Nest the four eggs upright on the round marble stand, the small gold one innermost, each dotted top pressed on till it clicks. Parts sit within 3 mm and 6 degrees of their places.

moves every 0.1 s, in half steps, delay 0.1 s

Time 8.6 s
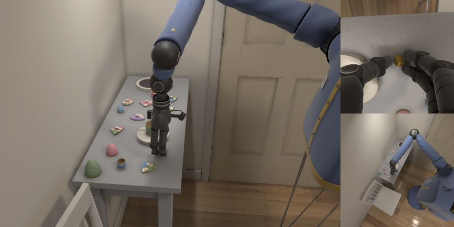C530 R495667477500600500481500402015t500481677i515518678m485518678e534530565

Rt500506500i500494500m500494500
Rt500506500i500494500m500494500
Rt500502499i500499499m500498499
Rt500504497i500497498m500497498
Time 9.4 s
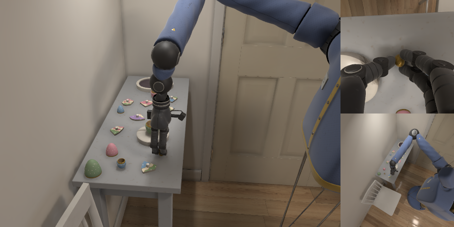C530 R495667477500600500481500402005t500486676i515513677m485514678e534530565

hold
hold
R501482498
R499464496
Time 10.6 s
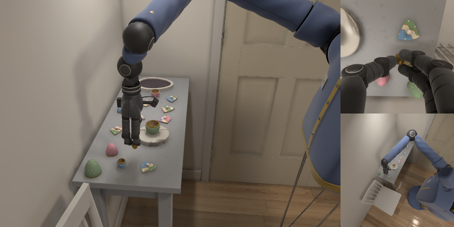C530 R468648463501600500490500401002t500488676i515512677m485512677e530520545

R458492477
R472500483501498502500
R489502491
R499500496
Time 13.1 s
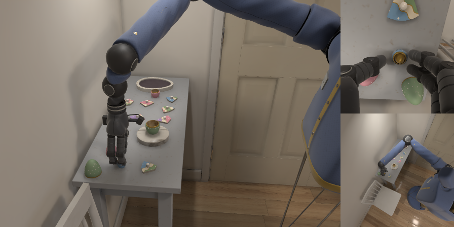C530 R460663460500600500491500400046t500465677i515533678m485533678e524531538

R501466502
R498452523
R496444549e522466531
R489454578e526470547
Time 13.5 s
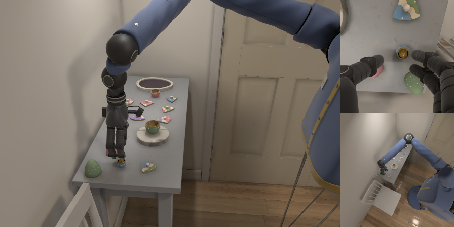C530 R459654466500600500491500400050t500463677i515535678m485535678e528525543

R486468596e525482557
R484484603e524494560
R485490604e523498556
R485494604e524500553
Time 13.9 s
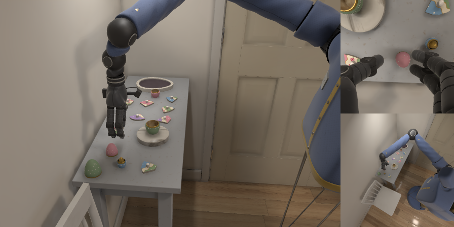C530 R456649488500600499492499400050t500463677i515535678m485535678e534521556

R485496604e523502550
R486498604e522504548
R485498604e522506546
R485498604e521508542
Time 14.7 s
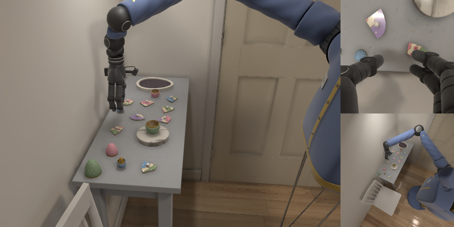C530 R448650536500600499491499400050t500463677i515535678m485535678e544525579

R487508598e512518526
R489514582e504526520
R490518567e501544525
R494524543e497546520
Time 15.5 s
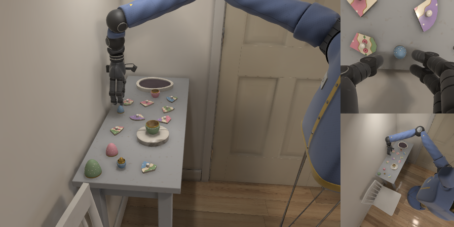C530 R445657559500600500491500400050t500463677i515535678m485535678e546534586

hold
R503518497t500505500i500496500m500496500
R503538495i500495500m500495500
R500544494t500506500i500495500m500495500
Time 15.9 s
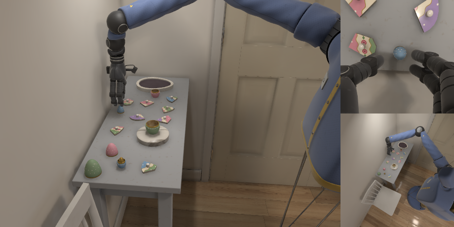C530 R445660559500600500491500400046t500466677i515534678m485534678e546535587

R500538494t500506500i500495500m500495500
R503528495t500506500i500495500m500495500
R501514498t500506500i500495500m500495500
Rt500506500i500495500m500495500
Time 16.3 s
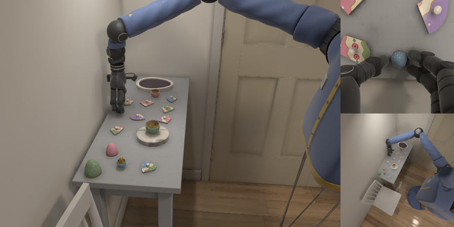C530 R445668558500600500491500400030t500474677i515527678m485527678e544541587

Rt500506500i500495500m500495500
Rt500505500i500495500m500495500
Rt500505500i500495500m500495500
Rt500501500i500495500m500499500
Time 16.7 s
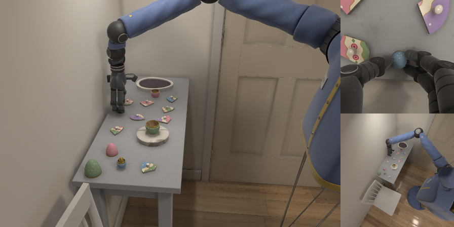C530 R445668558500600500491500400020t500480677i515521678m485522678e544541587

Rt500503499i500498499m500498499
Rt500509497i500495498m500494498
Rt500512495i500493497m500491497
hold
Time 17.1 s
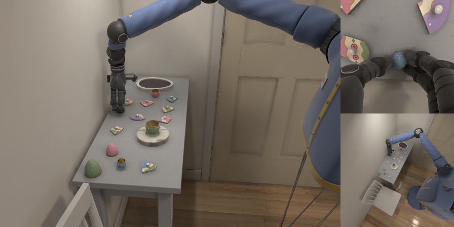C530 R445668558500600500491500400017t500482677i515520678m485521678e544541587

Ri500492497m500491497
hold
hold
R503482497i500493498
R504464493
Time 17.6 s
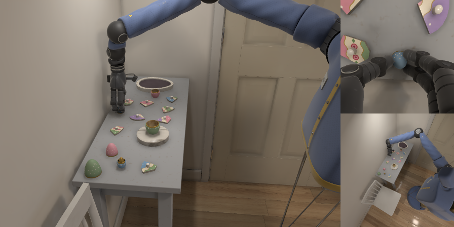C530 R445668558500600500491500400016t500482676i515520678m485521678e545540587

R505446476e501472489
R509438452e499466484
R511444424500500500500e491476478
R514458404e485482471
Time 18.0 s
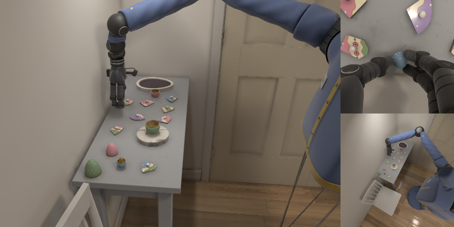C530 R446657551500600500491500400016t500482676i515520678m485521678e545533585

R518472397e480488466
R517478395e477496465
R517482393e476496461
R519486392e475496457
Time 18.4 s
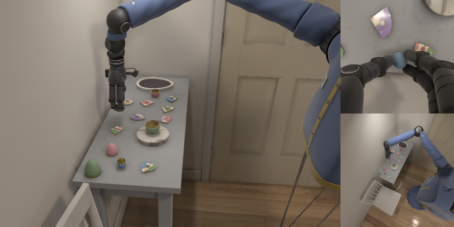C530 R450651528500600500491500400016t500482676i515520678m485521678e541530577

R519486392
R519486392
R517488395
R517488393e472500448
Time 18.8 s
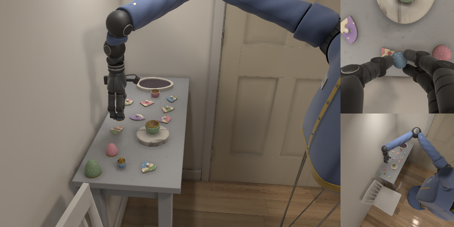C530 R453649508500600500491500400016t500482676i515520678m485521678e538529570

R518488391e473496441
R519488392
R517490395
R517490399
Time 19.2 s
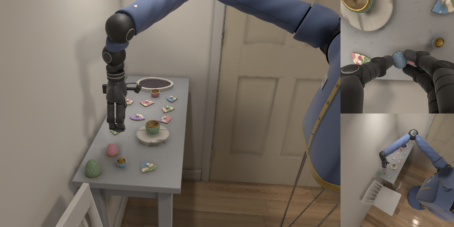C530 R457647481500600500491500400016t500482676i515520678m485521678e530528554

R516496412e477504444
R514500425
R511502445
R506506465
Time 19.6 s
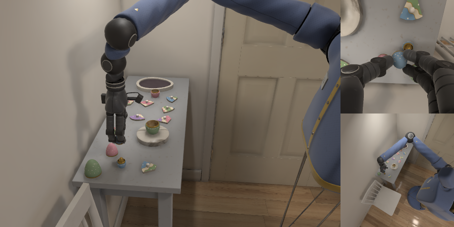C530 R460647463500600500491500400016t500482676i515520678m485521678e527528544

R503504482
hold
hold
R501514498
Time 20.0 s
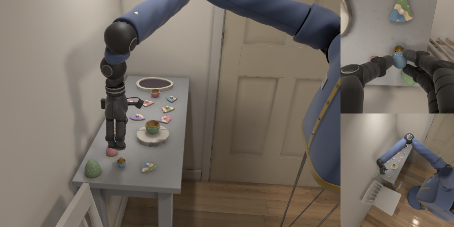C530 R460648460500600500491500400016t500482676i515520678m485521678e526529543

R501532498
R501542498
R501540498
R501536498e492522494
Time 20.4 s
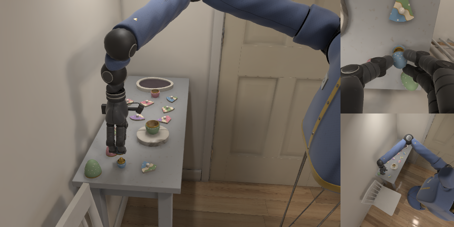C530 R460655460500600500491500400016t500482676i515520678m485521678e524535542

R501528498
R501520498
R502514499
R502510499
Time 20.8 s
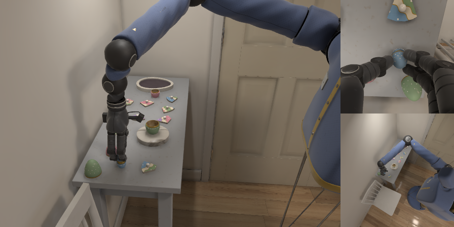C530 R460661460500600500491500400016t500482676i515520678m485521678e523537542

R501508498
R501510498
R501512498t500510497i500492498m500489497
R501514498t500511496i500491497m500488496
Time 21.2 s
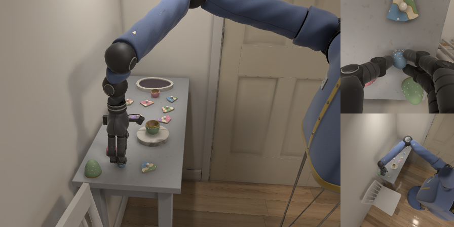C530 R460663460500600499491499400016t500482676i515520678m485521678e523539542

R501518498t500513496i500490497m500487496
Rt500514495
Rt500515494i500490497m500489497
hold
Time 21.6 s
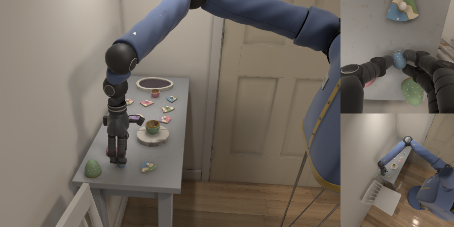C530 R460664460499600499491499400016t500481676i515519677m485521677e523539542

R502516499
R502514499
R502500499
R502482501
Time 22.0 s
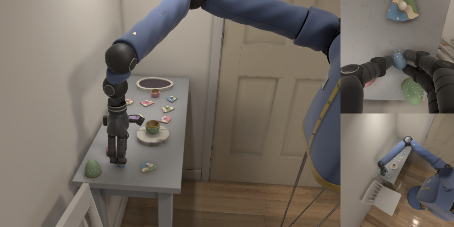C530 R460663460500600499491499400016t500482676i515520678m485521678e523539542

R505454511
R508430527e519456522
R514432556e528454546
R520448582
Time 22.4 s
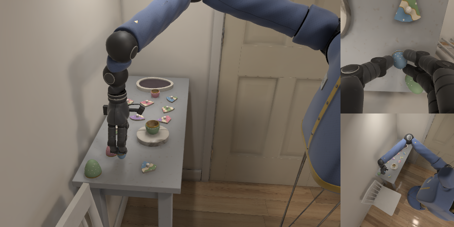C530 R461653465499600500491499400016t500483676i515520678m485521678e525533545

R520466596
R519478601
R519484601e540488572
R521486600e543486569
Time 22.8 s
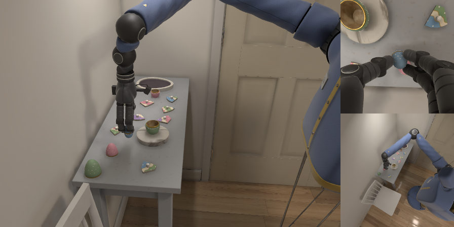C530 R465647487499600499491499400016t500483676i515520678m485521678e534528563

R521486600t500513495m500487496e543492569
R519490601e543500569
R519490603e546498566
R519490603
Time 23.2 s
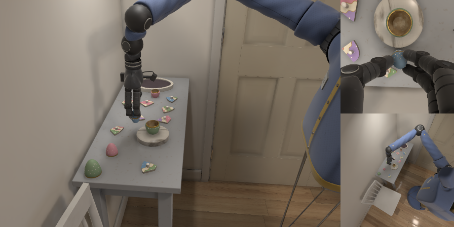C530 R470645513500600499491499400016t500482676i515519678m485521678e548524583

R519488601
R521490600e548502557
R521490602e551498554
R519488603e550498550
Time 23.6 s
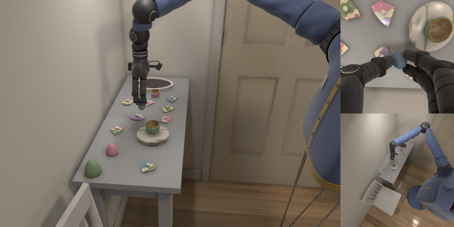C530 R474643536500600499491499400016t500482676i515519678m485521678e560524597

R519488603e550502550
R519488601e549504546
R521488600e550506544
R521488600e547508540
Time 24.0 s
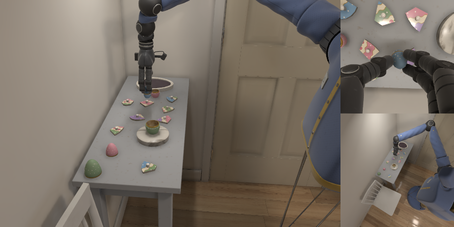C530 R478641557500600499491499400016t500482676i515519678m485521678e569523606

R519490601e547506539
R519492601e545506535
R520496598e542510531
R520500596e538512529
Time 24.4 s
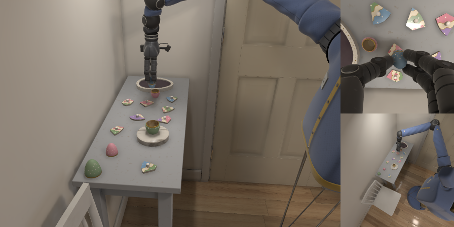C530 R482640580500600499491499400016t500482676i515519678m485521678e581524615

R516506583e528514523
R513514565e520514517
R510520541
R506520521
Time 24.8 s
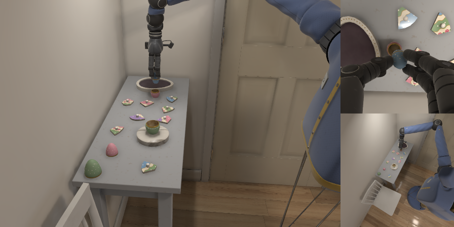C530 R485643598500600499491499400016t500482676i515519678m485521678e589527621

hold
R502500499
hold
hold
R497516497
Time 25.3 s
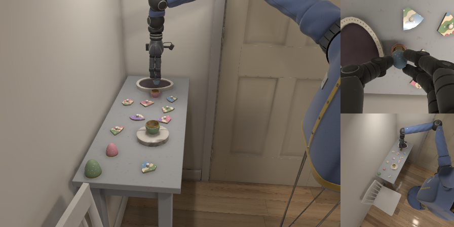C530 R485645599500600500491500400016t500482676i515519678m485521678e589528621

R494534495
R495542497
R495538497501500502500
R499534498
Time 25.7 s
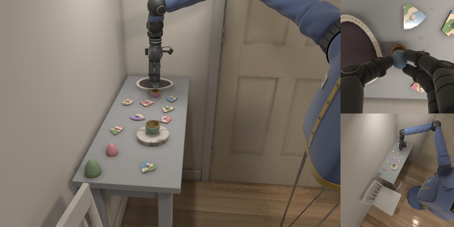C530 R484652599500600500491500400016t500482676i515519678m485521678e587532621

R501528498
R501520498
R501514498e493506498
R501508498e493504498
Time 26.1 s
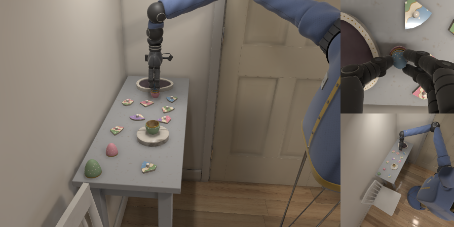C530 R484659599500600500491500400016t500482676i515519678m485521678e585535621

R501502498
hold
hold
hold
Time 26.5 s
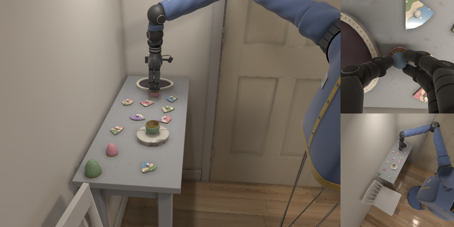C530 R484661599500600500491500400016t500482676i515519678m485521678e585536621

hold
hold
hold
R501494498
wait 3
Rt500507498i500495499m500493498
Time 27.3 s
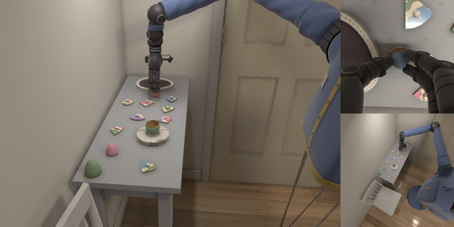C530 R484660599500600500491500400016t500482676i515519678m485521678e585535621

Rt500500499i500499500m500499500
R501494498t500499500i500501500m500501500
Rt500498500i500503500m500503500
Rt500497500i500504500m500504500
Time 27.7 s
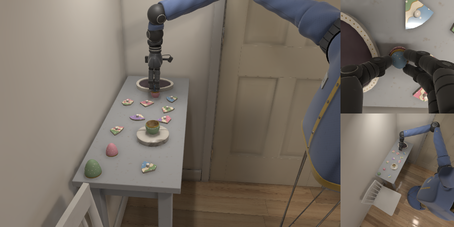C530 R484660599500600500491500400020t500480676i515521678m485523679e585535621

R501494498t500491500i500508500m500508500
R501484498t500483500i500515500m500515500
R501468496t500481500i500517500m500516499
R499450482t500486500
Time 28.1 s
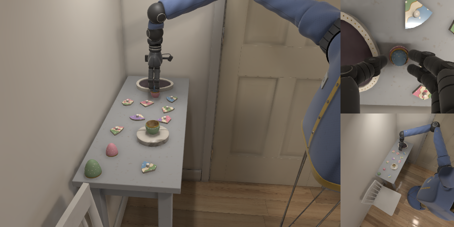C530 R484658599500600500491500400043t500467677i515532678m485534679e585535621

R493440462
R483448436m500502500e471474473
R477462413e456480465
R472478402e450490463
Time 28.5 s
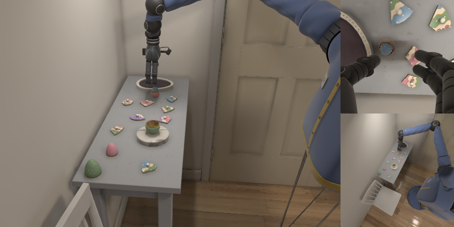C530 R480646586499600500491500400062t500457677i515541678m485542678e581528616

R472488402e447496461
R473494400e447498459
R473496400e443502456
R473498400e443504454
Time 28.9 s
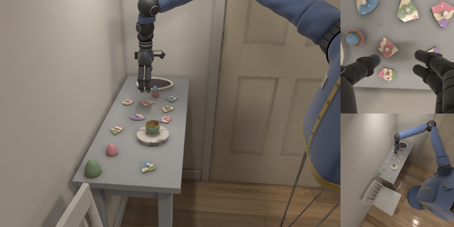C530 R474645564500600500491500400062t500457677i515541678m485542678e569526607

R473498400e445504454
R473500400e444506450
R473500400e446508449
R473498402e445510445
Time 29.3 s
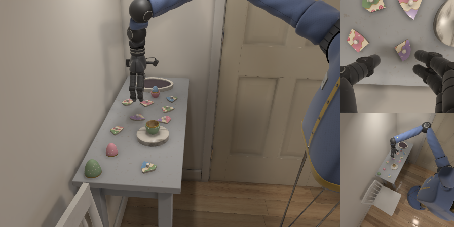C530 R467646542500600500491500400062t500457677i515541678m485542678e557526595

R473498402e446508443
R473500400e447508438
R473498400e447508434
R473498400e449510433
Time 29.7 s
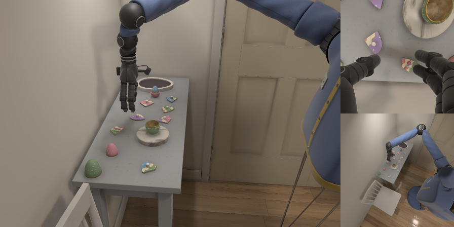C530 R461646520500600500491500400062t500457677i515541678m485542678e546526581

R473498400e451510431
R473502400500500500500
R475504401
R474506403
